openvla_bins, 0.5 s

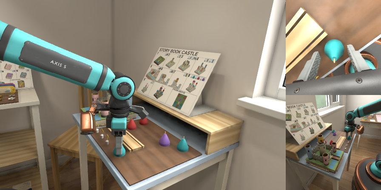R -84 184 688, -4 96 29, 6 29 -96, 58. Camera 415, 4 -96 -29

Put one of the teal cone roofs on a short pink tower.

128 135 130 128 128 128 134
